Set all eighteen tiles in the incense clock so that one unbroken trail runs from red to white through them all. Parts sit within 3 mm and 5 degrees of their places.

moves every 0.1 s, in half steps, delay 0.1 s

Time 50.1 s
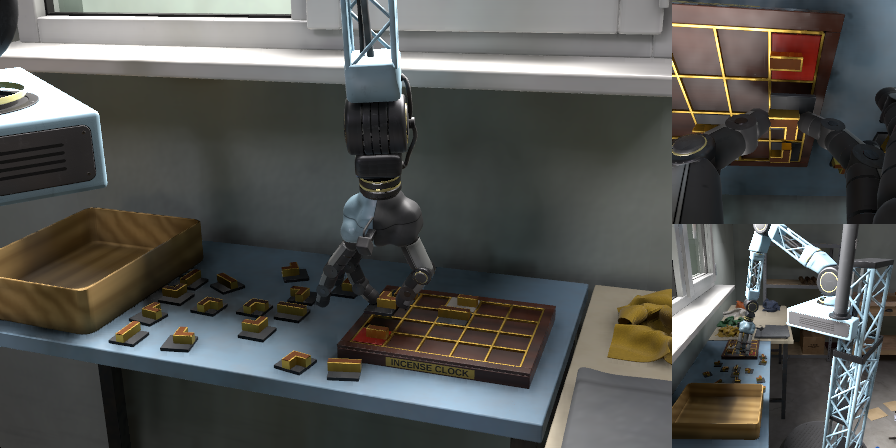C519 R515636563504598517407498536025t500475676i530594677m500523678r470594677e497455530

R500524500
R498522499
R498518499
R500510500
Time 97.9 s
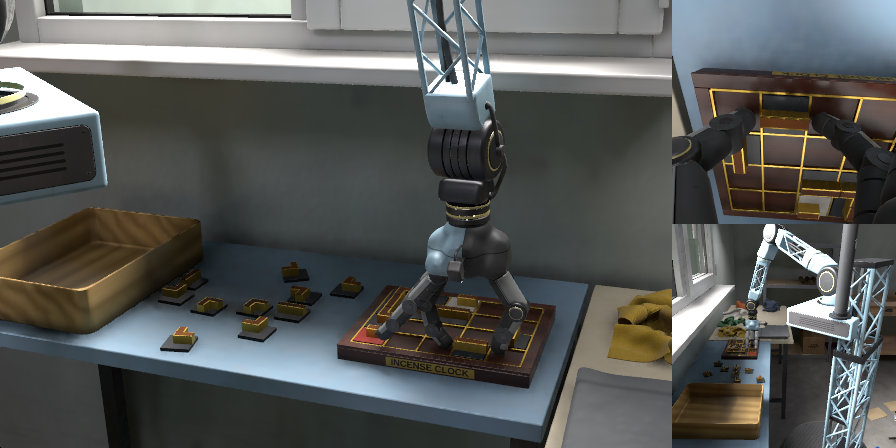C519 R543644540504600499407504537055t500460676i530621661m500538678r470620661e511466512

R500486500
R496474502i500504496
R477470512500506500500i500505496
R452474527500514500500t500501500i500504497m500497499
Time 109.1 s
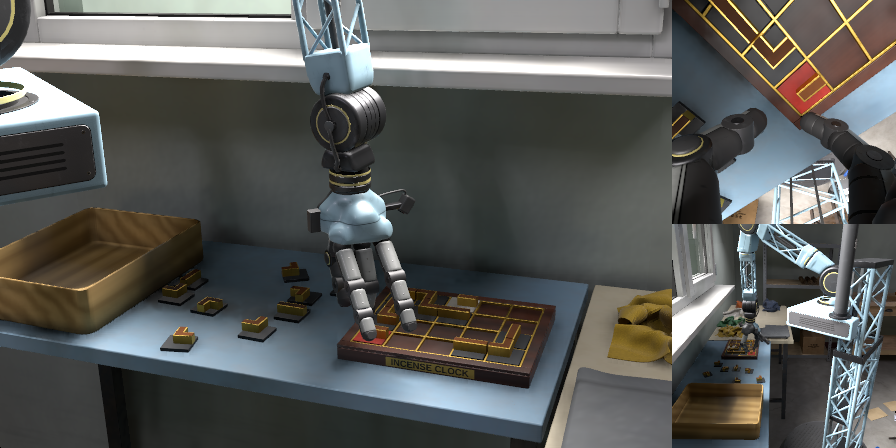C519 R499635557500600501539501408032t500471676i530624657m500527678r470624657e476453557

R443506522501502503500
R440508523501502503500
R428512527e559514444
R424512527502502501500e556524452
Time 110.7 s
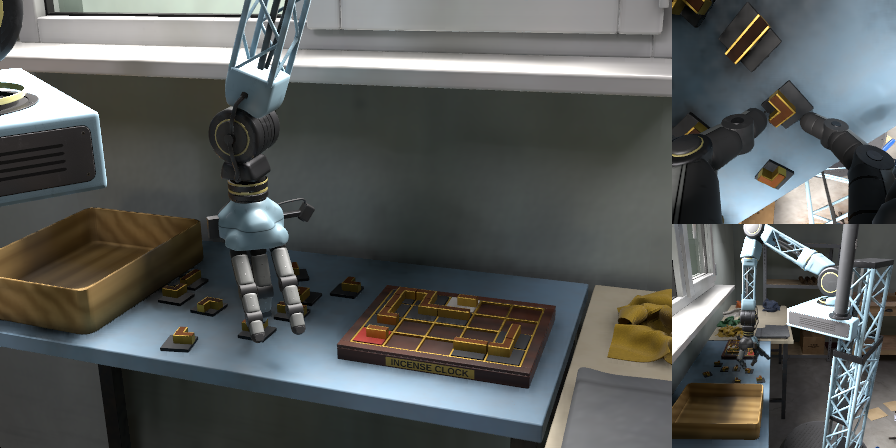C519 R464643571499600502535502407032t500471676i530624657m500527678r470625657e492463546

R501526498
R500520500
R498512499t500502500m500498500
R498506499t500506500m500495500
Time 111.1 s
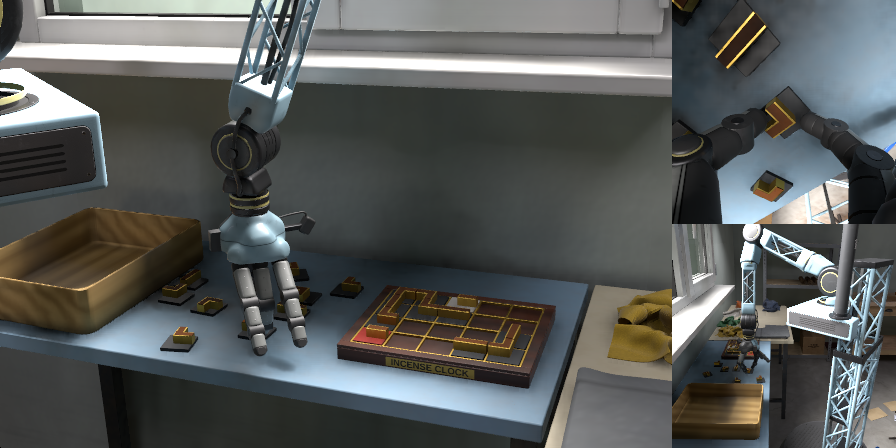C519 R464647571499600502536502407032t500471676i530624657m500527678r470625657e496469546

hold
Rt500505500m500496500
Rt500500499m500496500
Rm500496500
Rt500499500m500496501
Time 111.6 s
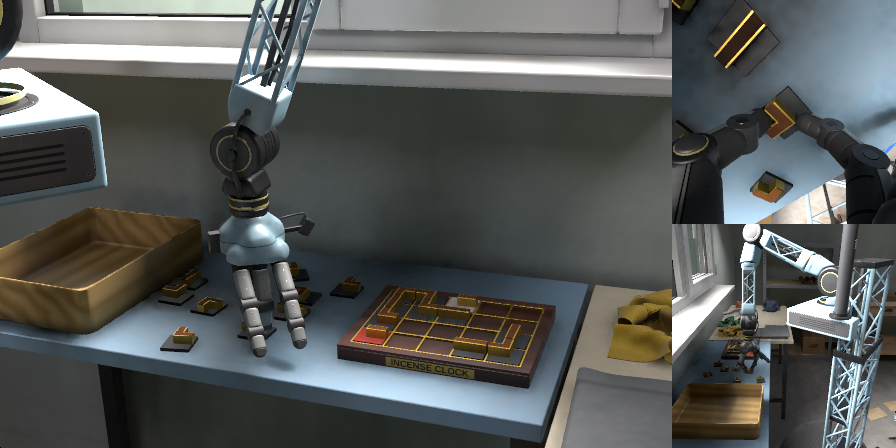C519 R464648570499600502536502407023t500475676i530624657m500521678r470625657e496469546

Rt500502500m500499500
Rt500506498i500498502m500495498r500497503
Rt500510497i500495505m500490496r500493506
Rt500511496i500493506m500487495r500493506
R500498500t500510497i500492506r500492506
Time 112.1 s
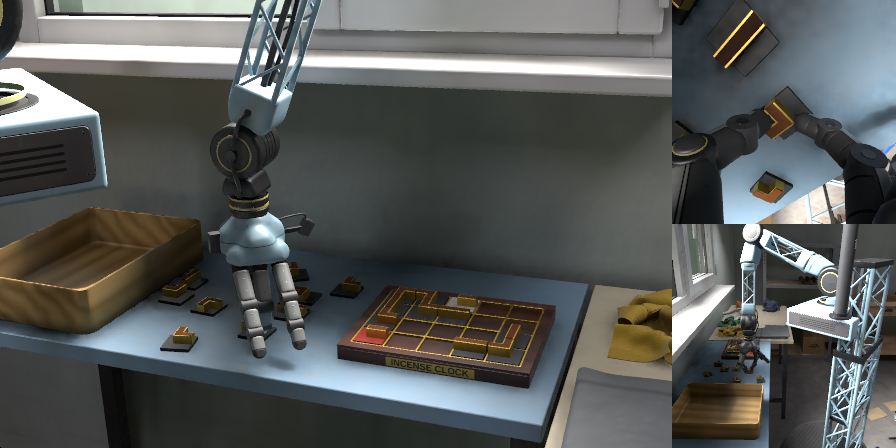C519 R464648570499600502536502407020t500476675i530622659m500520677r470621661e496470546

R500486500i500492506r500492506
R503472499i500492506r500492506
R521458492i500492505r500492505
R545452482i500492505r500492505
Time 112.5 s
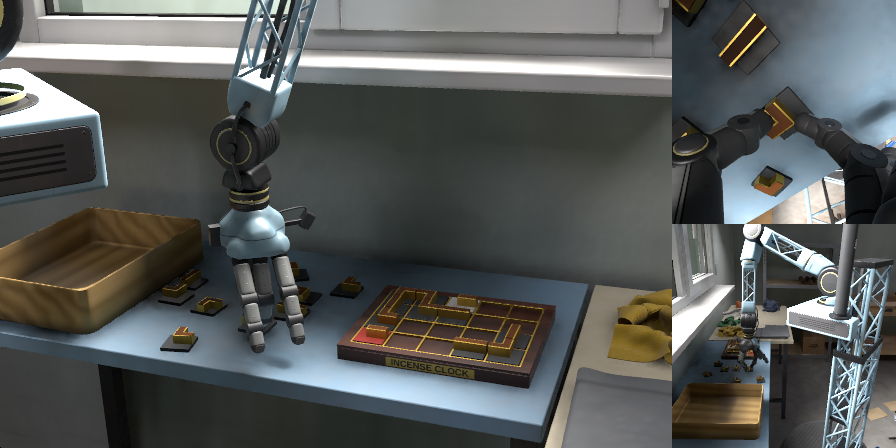C519 R464644570499600502536503407020t500477675i530612667m500520677r470612667e495466546

R572458473500498500500i500492505r500493505
R588466466i500492505r500492505
R588476466499498502500i500492505r500495503e445456530
R577486471500498500500i500492504r500501499e438474554
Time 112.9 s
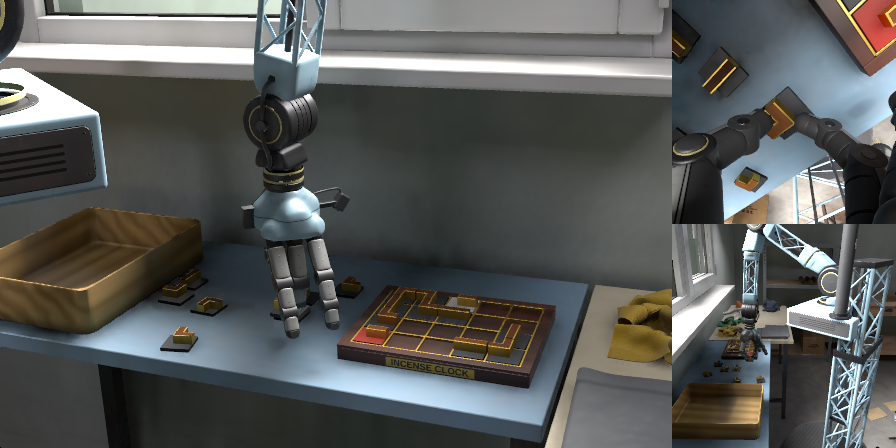C519 R480636564499600503537503407020t500477675i530603672m500520677r470603673e488453544

R569494478499498497500r500501499e446492556
R568496475r500499500e464502541
R584500464498498499500i500497501e485512529
R607504456498498499500r500497502e503524518
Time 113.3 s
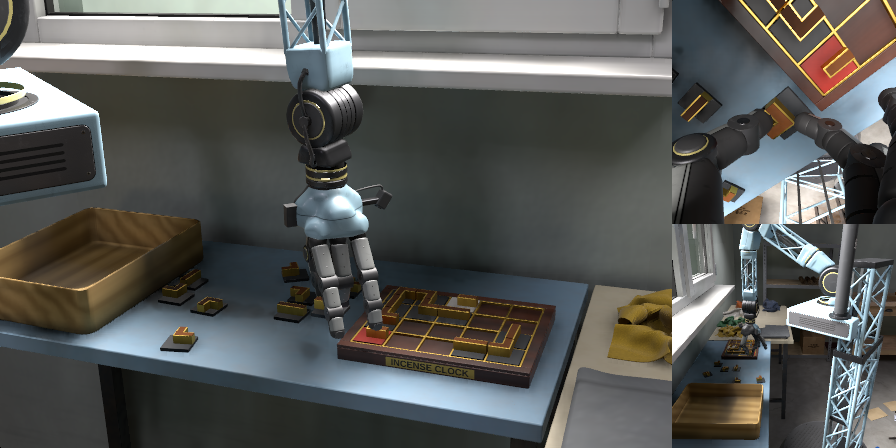C519 R495634558499600503538503408020t500477675i530596676m500520677r470601674e478450553

R606508458498498499500r500496502e516528509
R590508465498498499500e521528501
R564506475r500499500e518522497
R542504483499498497500r500499500e514514496
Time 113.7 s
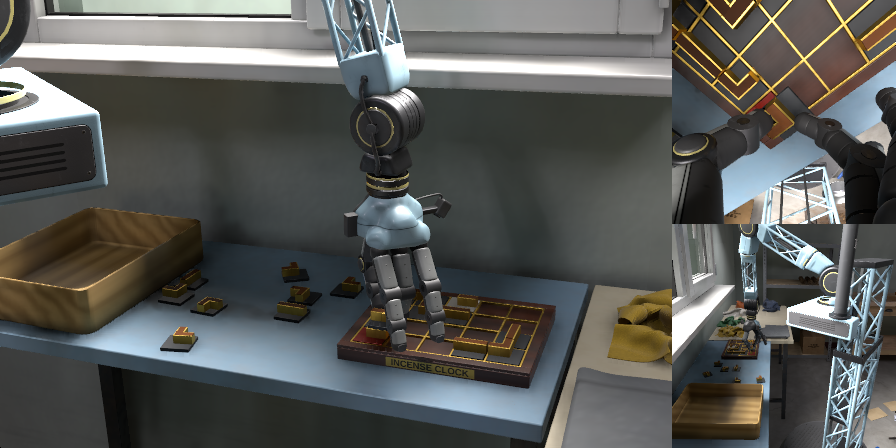C519 R516636550499600502540502408020t500477675i530594676m500520677r470597676e480456555

R521502492
R506500497r500497501
hold
hold
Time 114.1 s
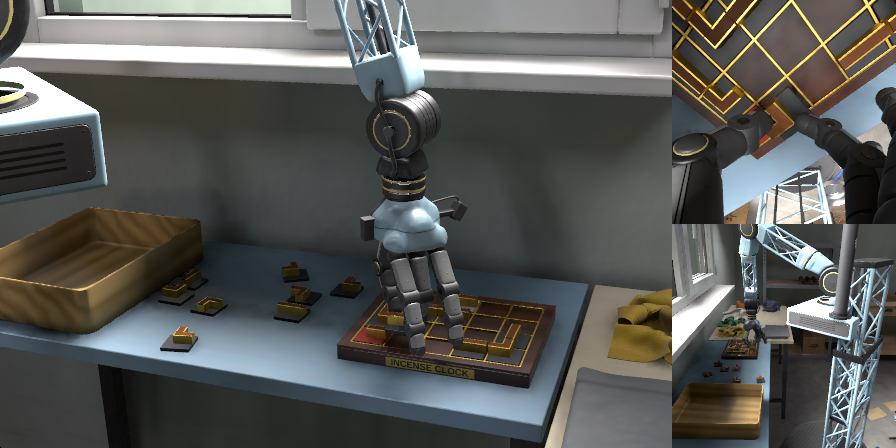C519 R520636548499600502541502409020t500477675i530594676m500520677r470596676e482458555

R499508502
R501516503
R501522503
R501522503
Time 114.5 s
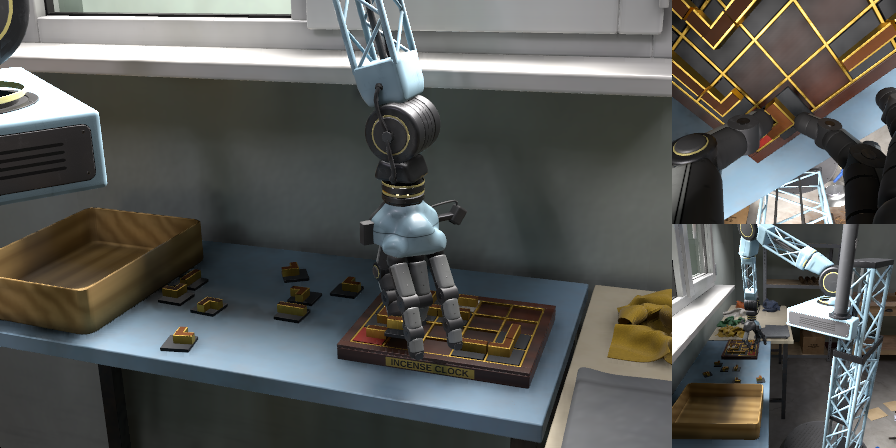C519 R520638549500600502540502409020t500477675i530594676m500520677r470595676e483459555

R500520500
R500516500
R500508500
R500504500t500506498m500490497
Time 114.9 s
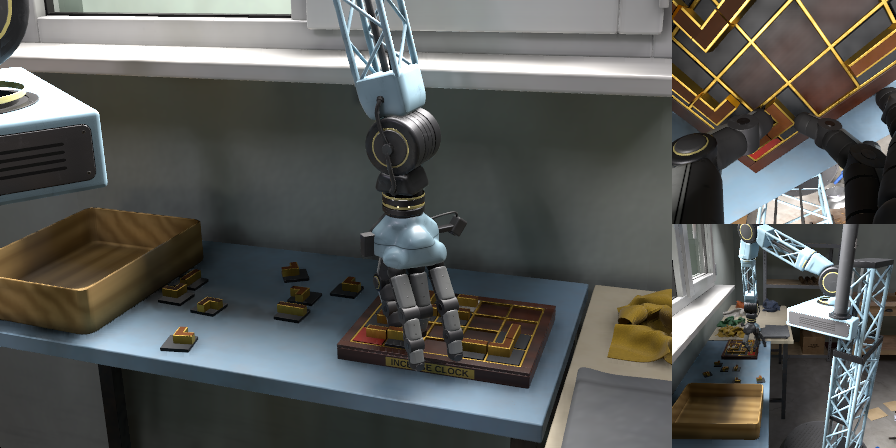C519 R520642549499600502541502409020t500477675i530594676m500520677r470595676e486463555

R500502500t500502499m500497499
Rt500499500m500501500
hold
Rt500499500m500501500
Rt500499500m500501500
Rt500497500m500503500
Rt500496500m500504500
hold
Rt500498500m500503500
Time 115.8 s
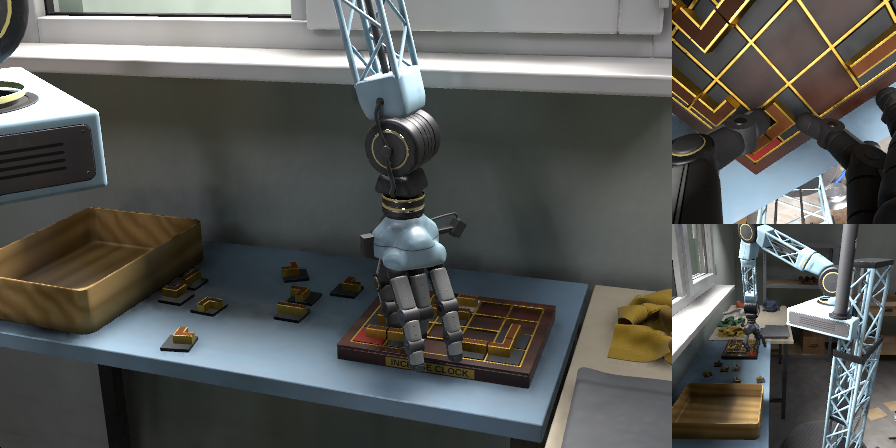C519 R520643549500600502540502409027t500473675i530594676m500524677r470595676e486463554

Rt500501500
Rt500501500
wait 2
R500486500
R496472502500498500500
R477466519503486502500t500499500i500513494m500500501r500512494
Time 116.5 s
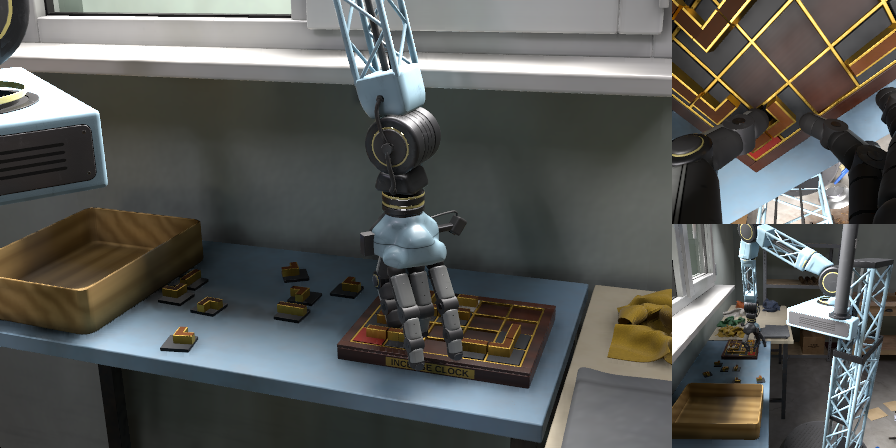C519 R520641549500600502541502409030t500473675i530594676m500526677r470595676e486462554

R452470542507470504500t500501500i500530481m500501501r500530481
R427476561510452506500t500504501m500497501
R410480577513442505500m500496500
R402482584516438505500t500504500i500507494m500495500
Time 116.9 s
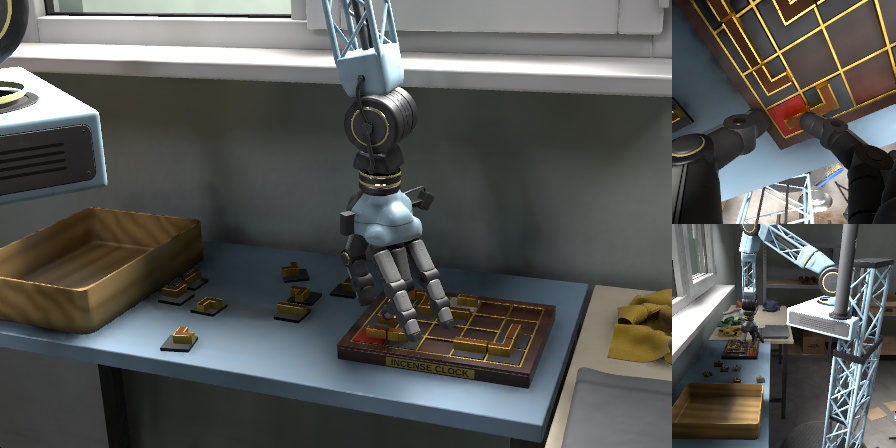C519 R508635559496600507563508423028t500474676i530621660m500525678r470621660e482455552

R399486585518438506500t500505500m500495500
R399490585519438504500t500505500m500496500
R401494586521438503500m500495500
R401498586522438502500t500503499i500499501m500496499
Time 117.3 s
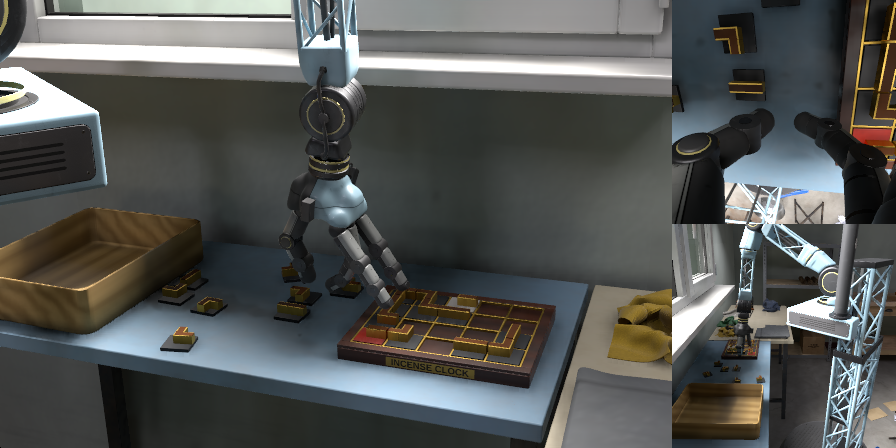C519 R487632578489598515590516461017t500479676i530625657m500520678r470624657e483451547

R401500586522438502500t500501500i500500499m500499500
R400502587523440500500i500500499m500499500
R398506586527440497500i500501499
R401510586528440496500
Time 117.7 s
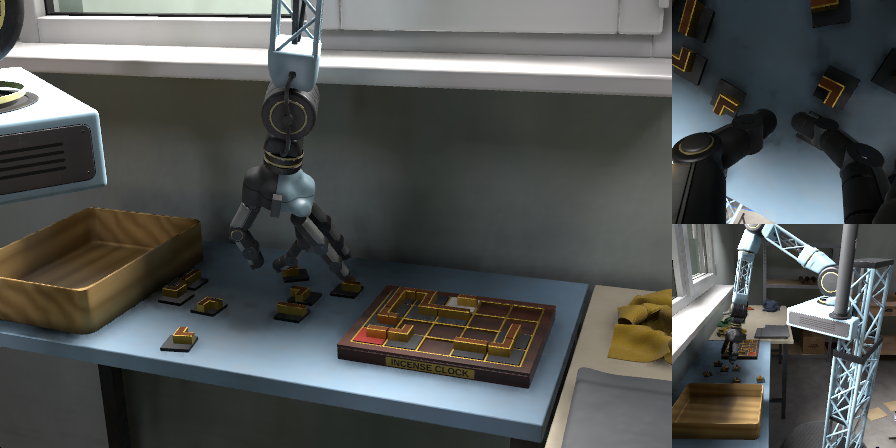C519 R465632596480595523598518508013t500481676i530624657m500517678r470624657e488455546

R402516584528442496500
R401524585529442494500
R403530582530444492500
R417528570527452493500
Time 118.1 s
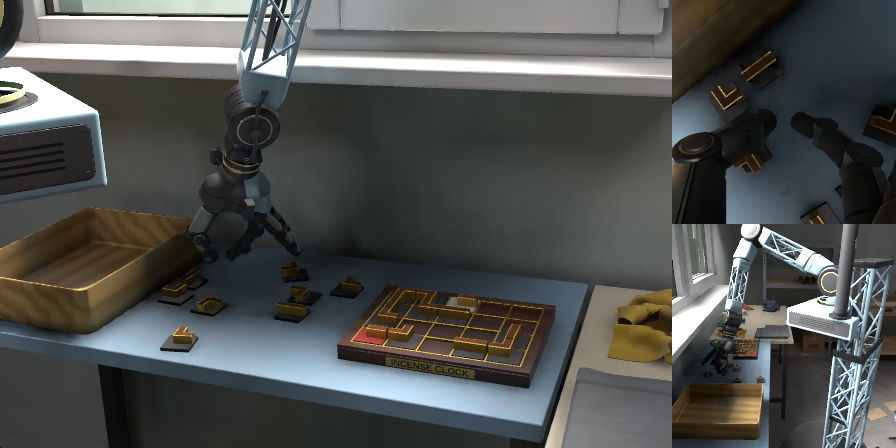C519 R444636615473591531585508552013t500480676i530625656m500517678r470624657e493468550

R431524557525462494500
R452516542519474495500
R470512524511484497500
R487506511505492499500
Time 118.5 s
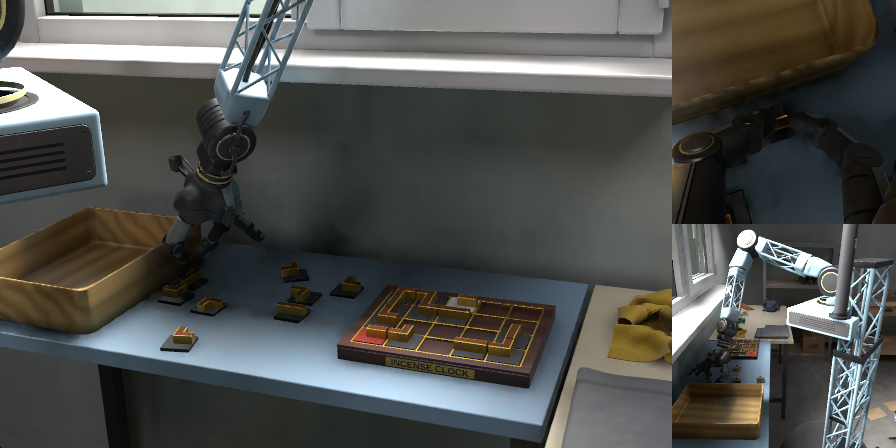C519 R431640626468587537569494572013t500480676i530625657m500517678r470624657e494481555

hold
hold
hold
R496504502
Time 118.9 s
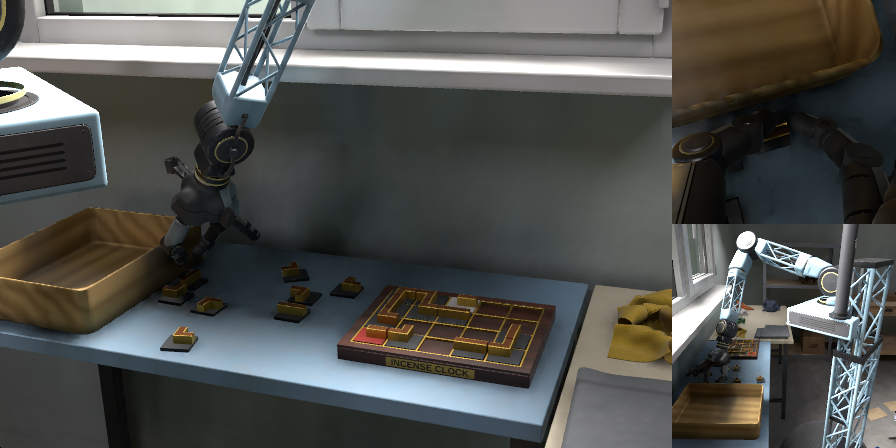C519 R430641627468587538567493574013t500480676i530625657m500517678r470624657e494483556

R494508506501502503500
R495512504
R497516501500502500500
R498520499
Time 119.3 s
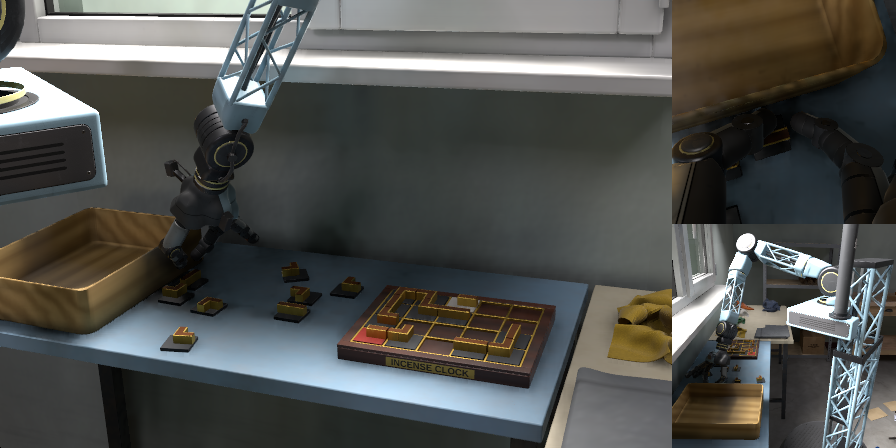C519 R429643628467586538568493573013t500480676i530625657m500517678r470624657e495485556

R500520500
R502514501
R500508500e508516495
R500504500e509510493
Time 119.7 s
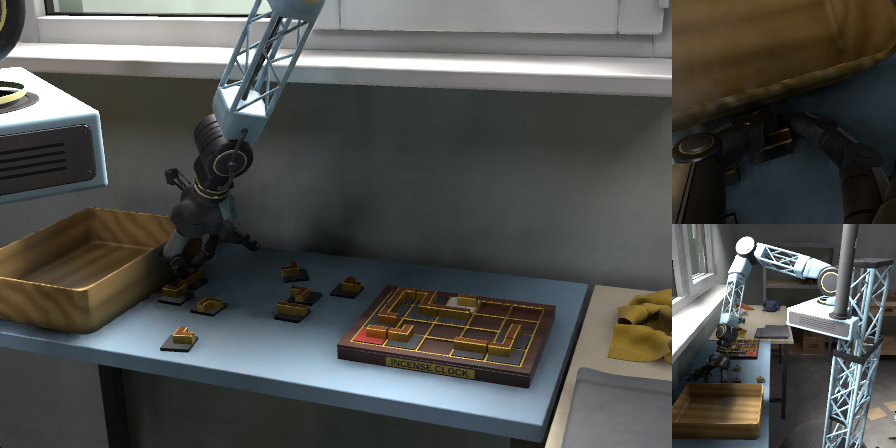C519 R429646628468587538568493573013t500480676i530625657m500517678r470624657e496489557

R503502499e505504496
R508500498e502498497
R511500493
R520498489
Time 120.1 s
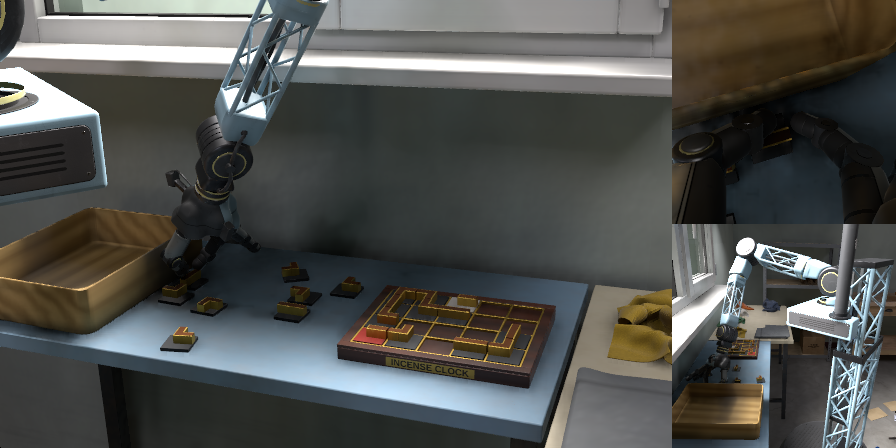C519 R430647627468587538568493573013t500480676i530625657m500517678r470624657e497490556

R529498487
R540500484
R543500481
R543500481
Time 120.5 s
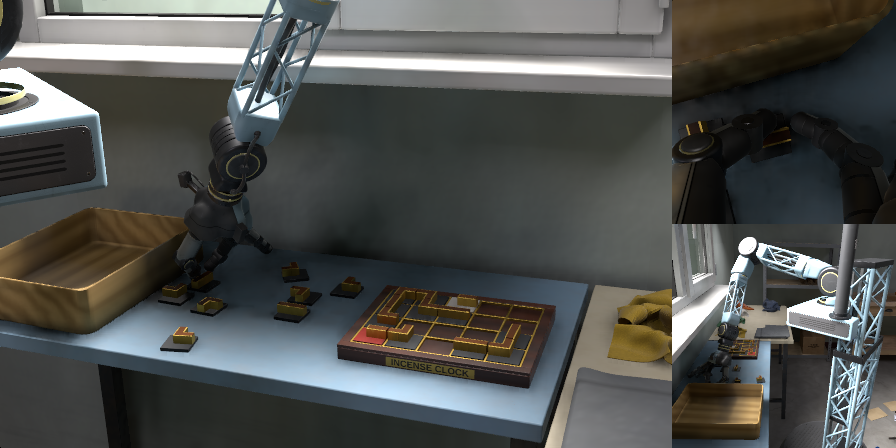C519 R437647624468587538568493573013t500480676i530625657m500517678r470624657e500489552

R535500484
R523500488
R514500492
hold
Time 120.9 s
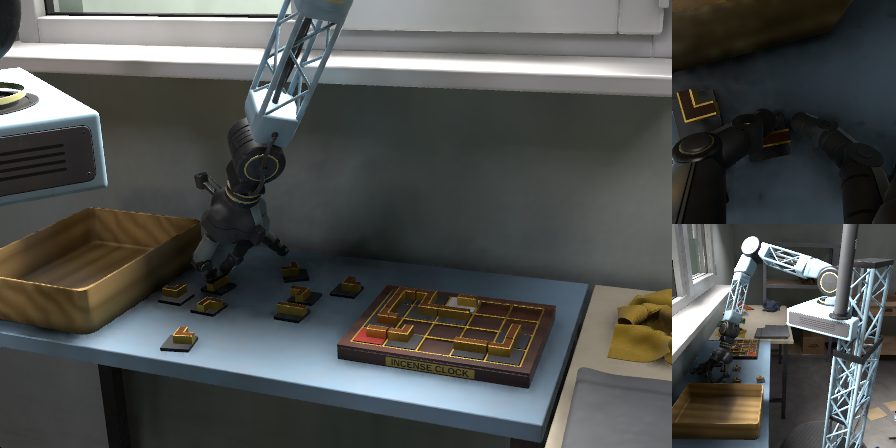C519 R443647621468586538568493573013t500480676i530625657m500517678r470624657e503489547

R500500500
R497496501
R497490501
R497482501
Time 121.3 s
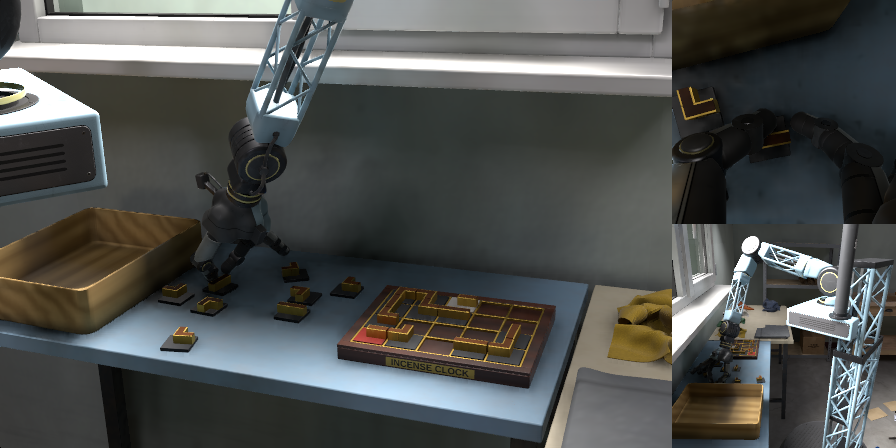C519 R443646621468587538568493573013t500480676i530625657m500517678r470624657e503488547

R499478502
R499482502
R498488499
R498492499
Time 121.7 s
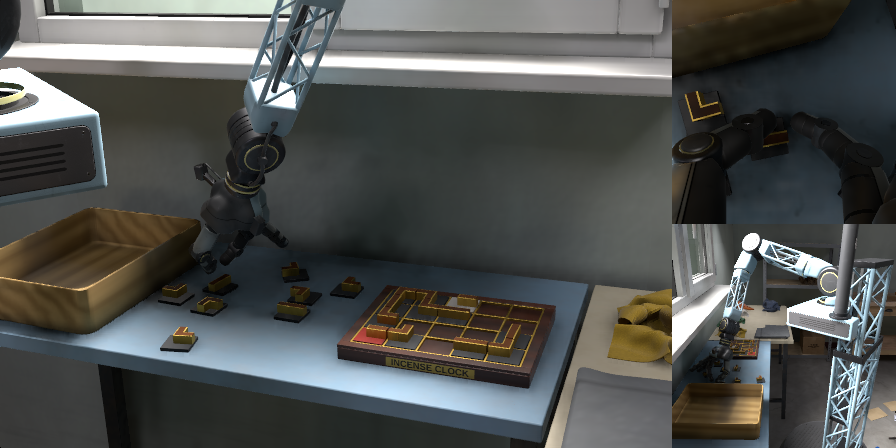C519 R443642621468587538568493573013t500480676i530625657m500517678r470624657e502484546

R500496500
hold
hold
R501500498497506501500t500497500m500504500
R499498497492514502500t500496500
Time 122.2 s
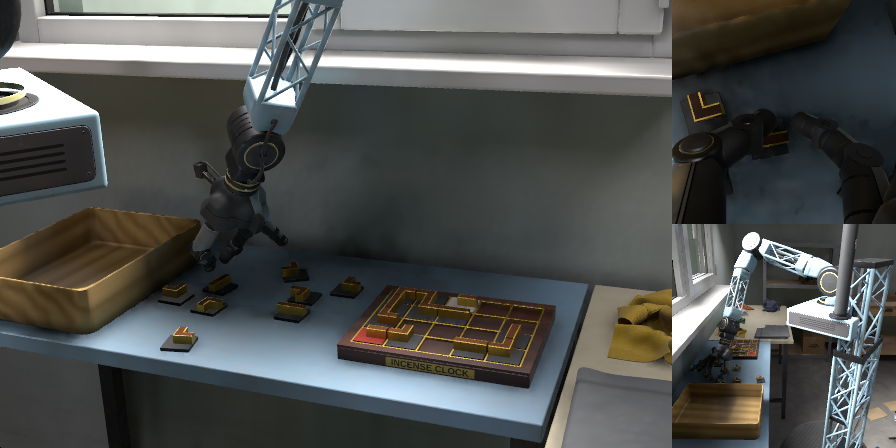C519 R443642621468587538568493573013t500480676i530625657m500517678r470624657e502483546

R499498497487524502500m500504500
R498498496485532503500
R499498495480544502500
R500496493476554502500
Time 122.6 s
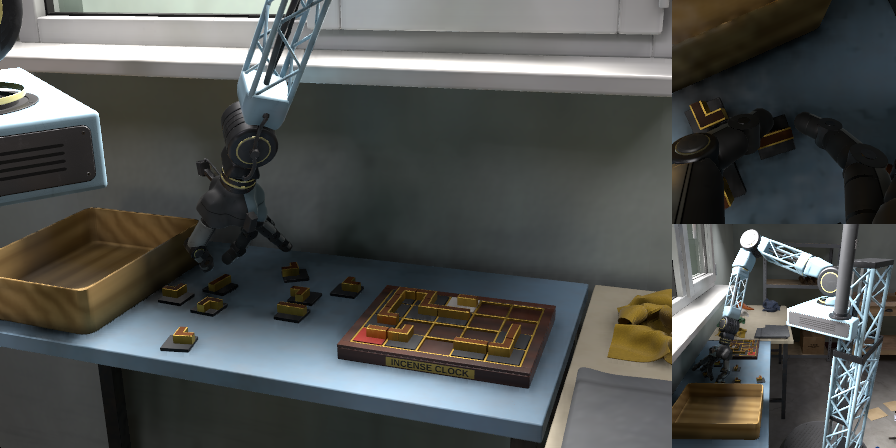C519 R443642621472589536579500561020t500477676i530625657m500521678r470624657e498480550

R498496492474560501500
R498496492477560500500
R499498490479562499500
R500498493480562498500e456482535
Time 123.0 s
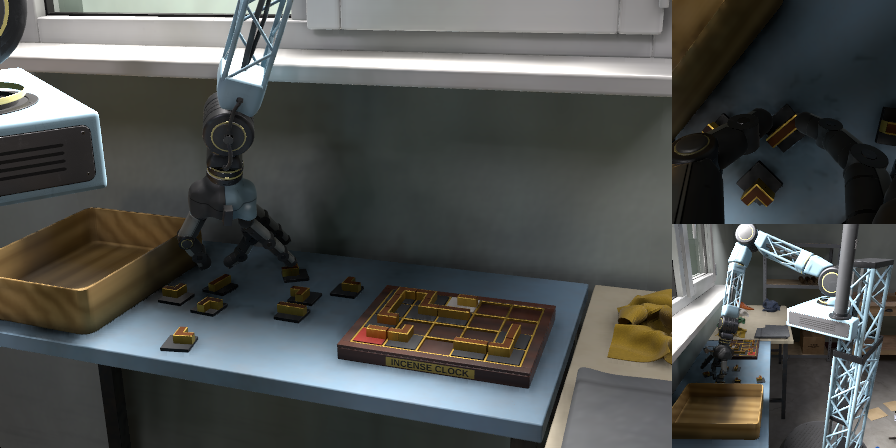C519 R443641619485594529597509522021t500477676i530625657m500521678r470624657e487472559

R498500492483562497500
R498500492486560496500
R498500492489554496500
R499498495491544495500
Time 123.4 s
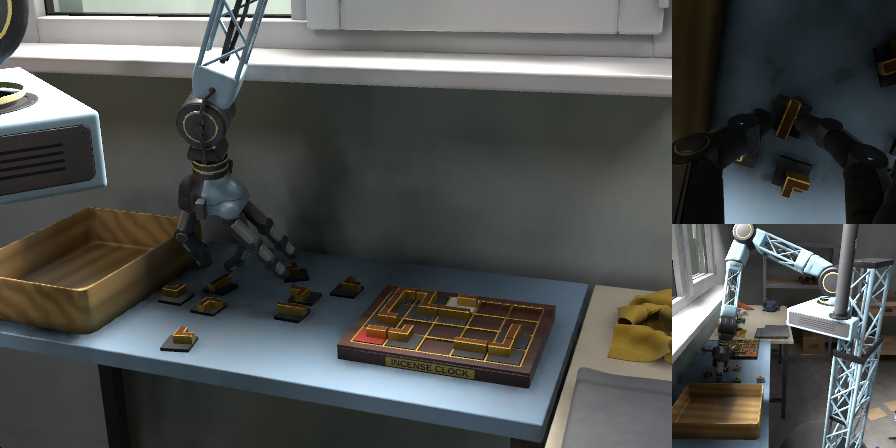C519 R443641617498598522596508475021t500477676i530625657m500521678r470624657e481470564

R500500496494530494500
R501500498498518496500
R498500499498510499500
hold
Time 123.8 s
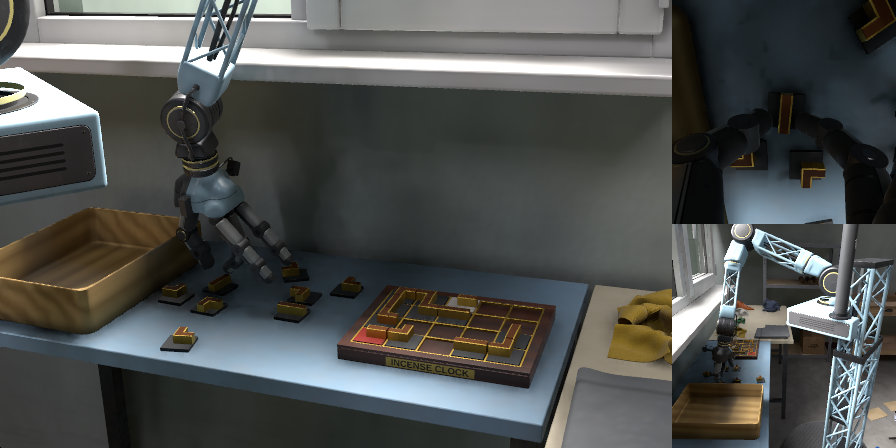C519 R443641616506598517587503451021t500477676i530625657m500521678r470624657e479471566

R500500500
hold
hold
R500510500
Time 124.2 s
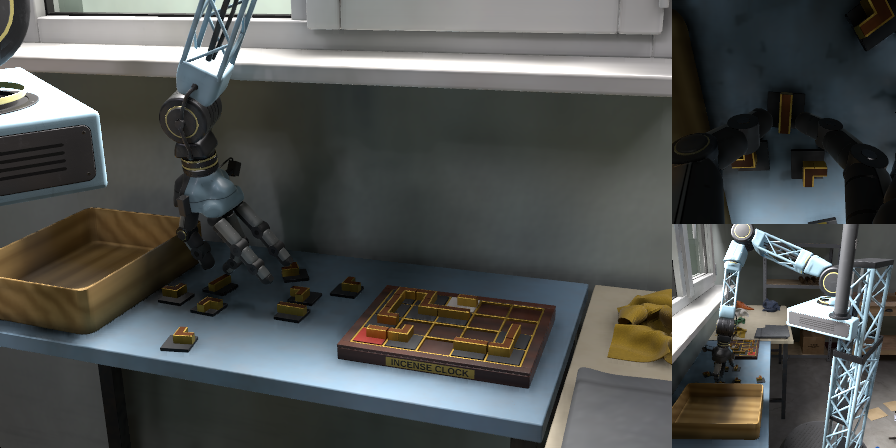C519 R443641616506598516586503450021t500477676i530625657m500521678r470624657e479471566

R502520501
R504526500501498498500
R503524499
R499520497
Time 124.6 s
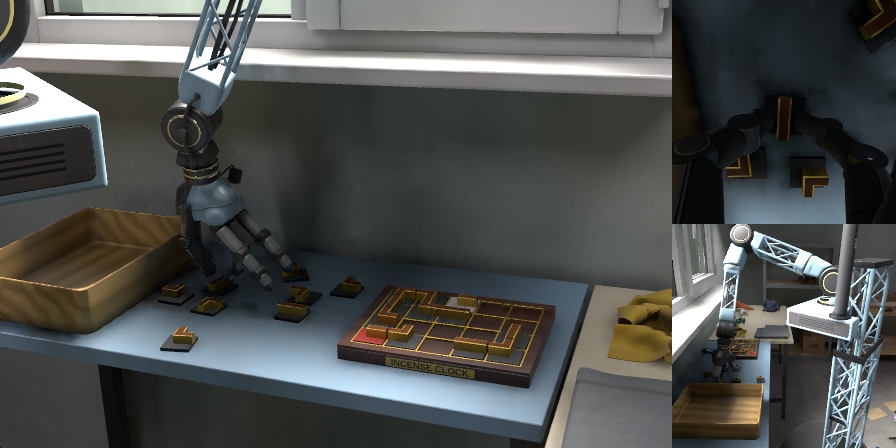C519 R444645616506598517587503451021t500477676i530625657m500521678r470624657e480474567

R500512500t500502500m500499500
Rt500505500m500496500
hold
Rt500505500m500496500
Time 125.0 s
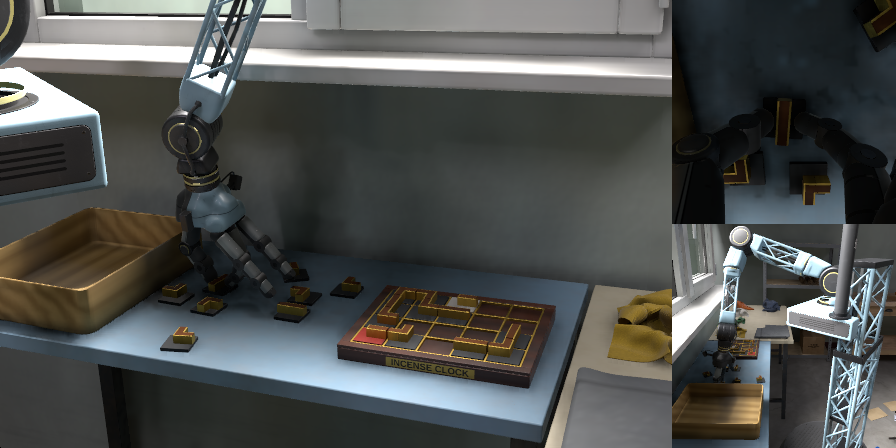C519 R444647616507598517587503451017t500479676i530625657m500519678r470624657e481478568

Rt500505500m500496500
Rt500505500m500496500
Rt500502499m500498499
Rt500505498i500496503m500493497r500498501
Rt500508496i500493506m500487494r500494505
Rt500509496i500493506m500486494r500493506
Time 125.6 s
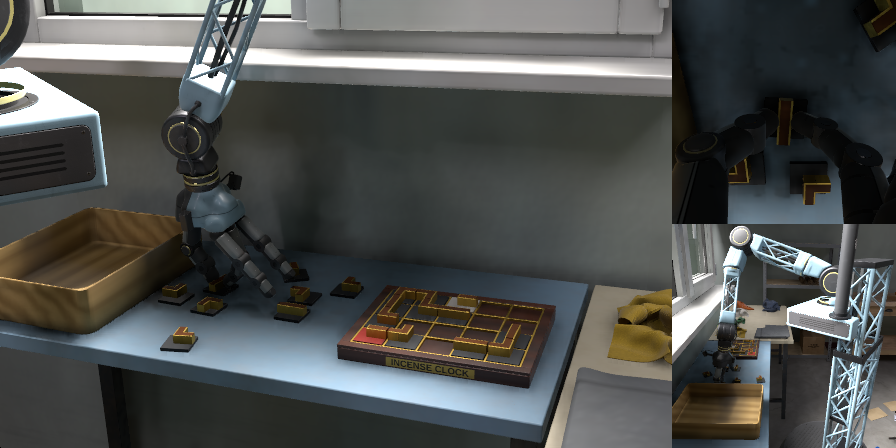C519 R444647616507598517587503451011t500483676i530624657m500517678r470624658e481478568

Rt500509496i500492506m500486494r500492506
R500498500i500492506m500486495r500492506
R500486500i500492506r500492506
R504470498i500492505r500492505
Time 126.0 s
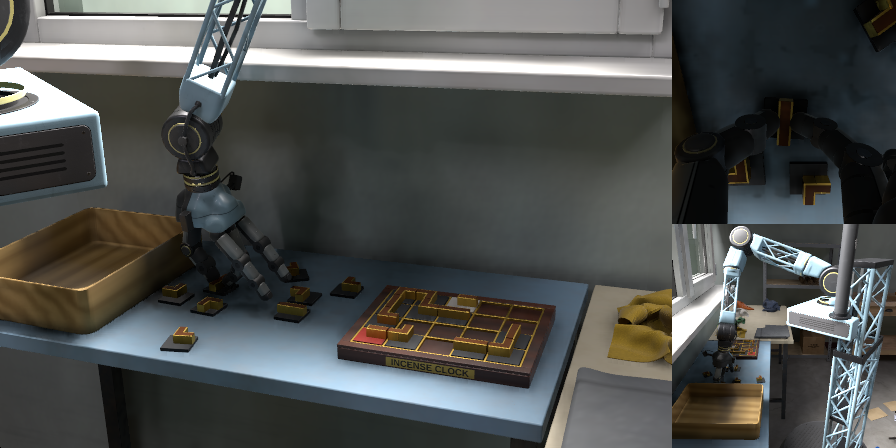C519 R444647616507598517587503451009t500484675i530615665m500516677r470615665e481478568

R523462488i500492505r500492505
R552460475500498500500i500492505r500492505
R584466459499496502500i500492505r500492505
R608472447499496502500i500492505r500492504
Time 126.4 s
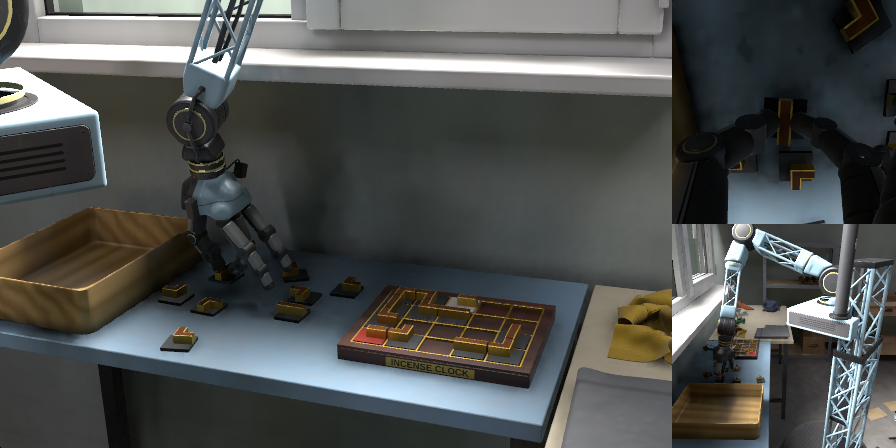C519 R449640614507598517587503451009t500484675i530606671m500516677r470606671e481469564

R620478443500496500500
R622480442500496500500
R621484441500496500500i500499500r500496502
R619488445498496499500
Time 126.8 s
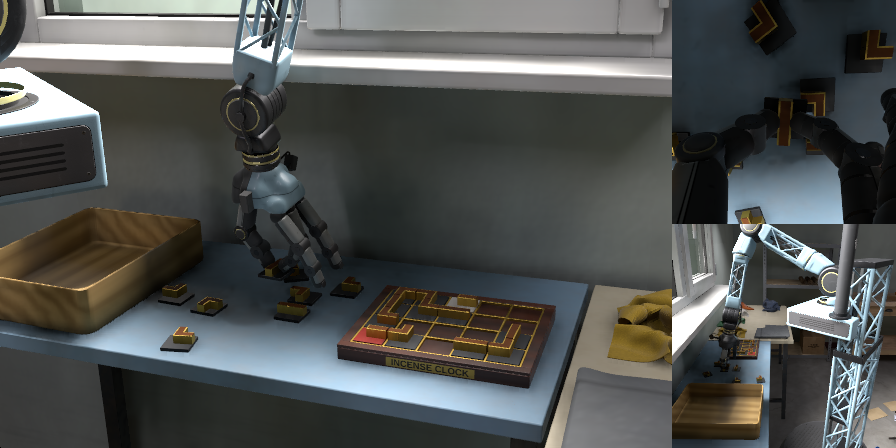C519 R473635602505598517589503454009t500484675i530598675m500516677r470598675e487460551

R613494446498496499500
R607496449i500498501
R610498447501496498500e479492520
R614498444499494497500e488504516
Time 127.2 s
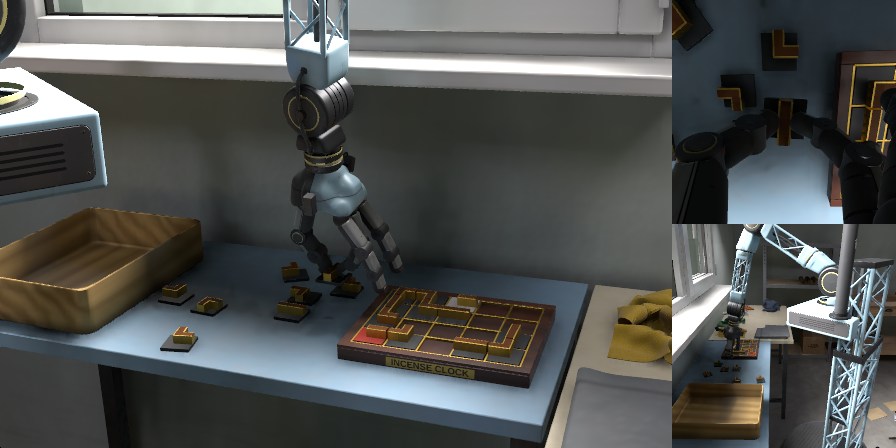C519 R497634590505598517590503456009t500484675i530598675m500516677r470595677e484454549

R620502443e501514510
R621502441498496499500e512522503
R621502441e525526494
R621502441499496497500e533532487
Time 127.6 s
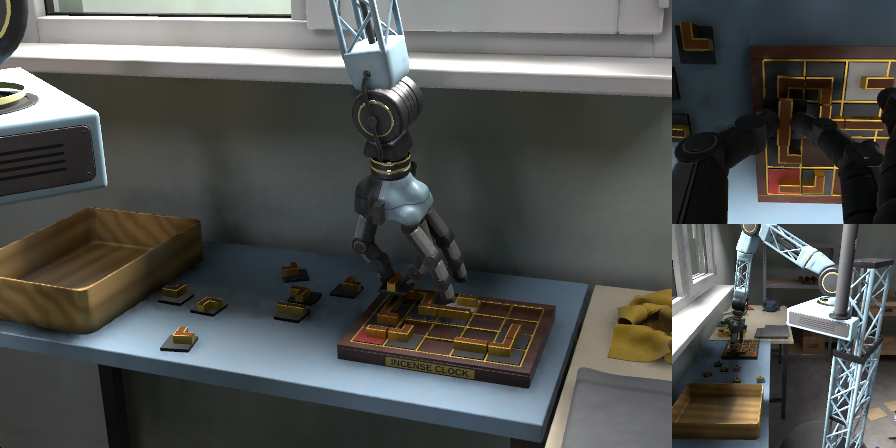C519 R522634578504598517592503460009t500484675i530596676m500516677r470595677e484456551

R621504441499496497500e538536483
R620506443501496498500e540540479
R608506447500496500500e538540478
R591504456e535534476
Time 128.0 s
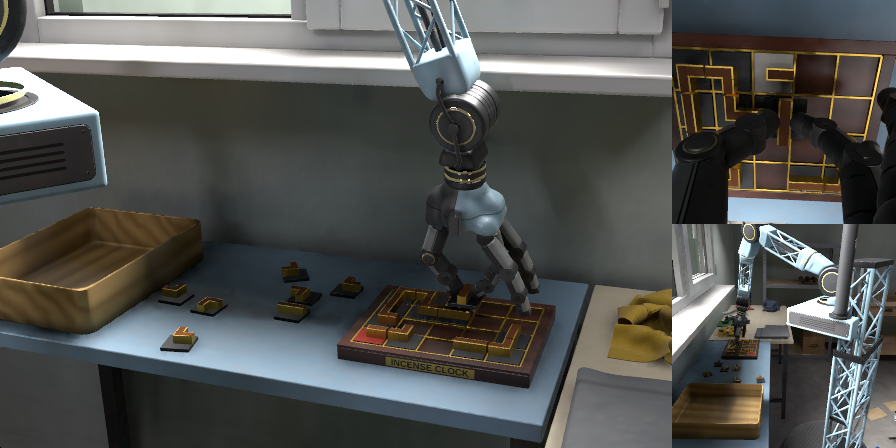C519 R548635565504598517593503463009t500484675i530596676m500516677r470594677e492464548

R565502469499498497500e526526483
R543502479e516516489
R524500491e509510493
Re504504498
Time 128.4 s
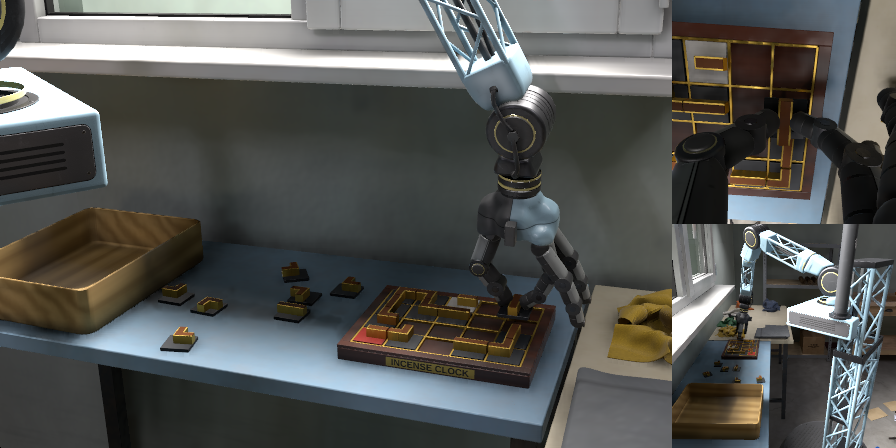C519 R563636558504598517594502465009t500484675i530596676m500516677r470594677e497470545

hold
hold
R499508502
R498516503502500501500
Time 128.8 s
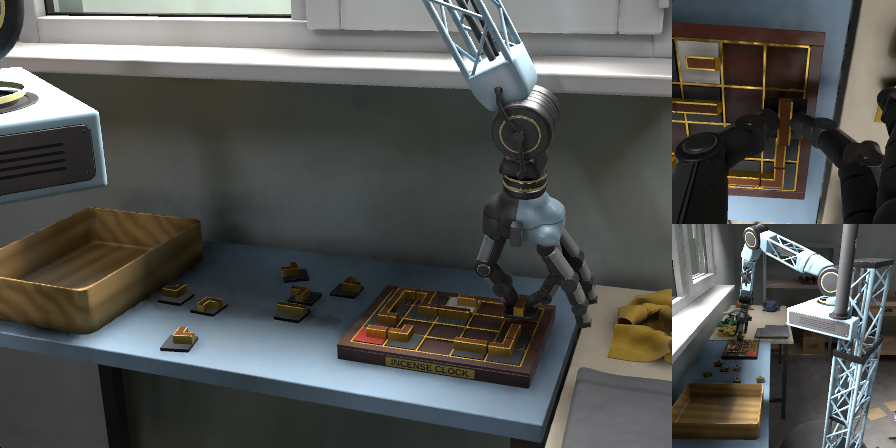C519 R564636557504598517593502465009t500484675i530596676m500516677r470594677e498471544

R498522503
R499522502
R499518502500502500500
R499514502
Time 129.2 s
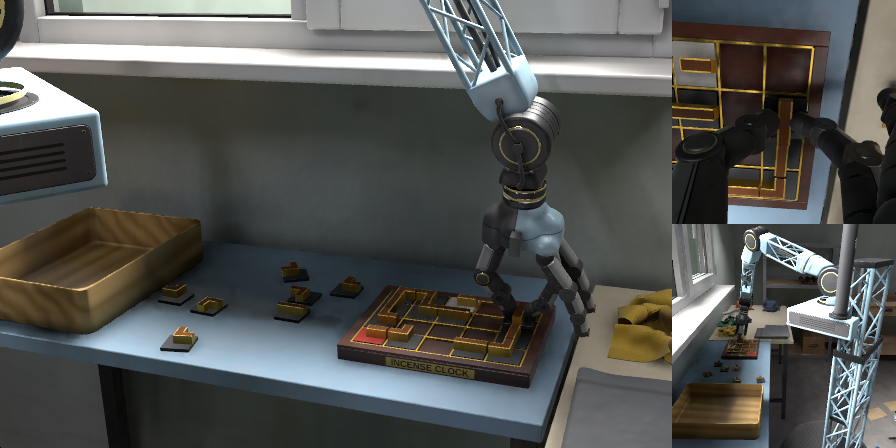C519 R564640558504598518593503465009t500484675i530596676m500516677r470594677e500474544

R500510500
R500506500t500506498i500499500m500489496
R500502500t500502499i500499500m500496499
Rt500499500i500501500m500501500
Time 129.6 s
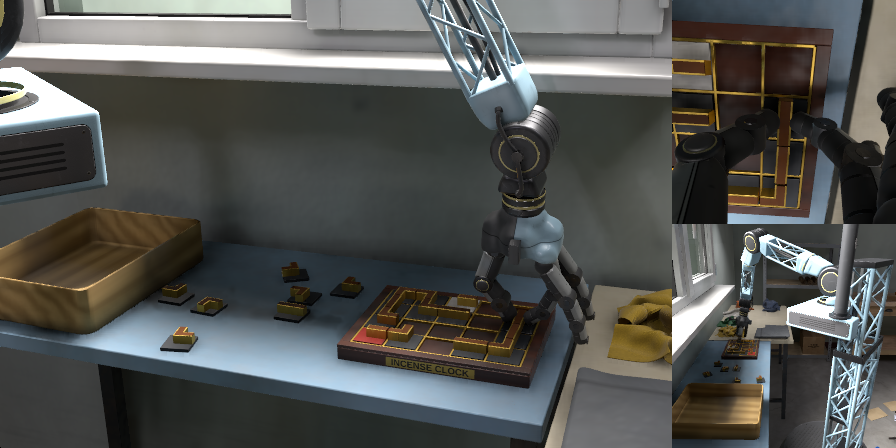C519 R564642558504598517593503464009t500484676i530595676m500516677r470594677e500476544

Ri500501500
Rt500499500m500501500
Rm500501500
Rt500497500m500503500
Rt500496500m500504500
hold
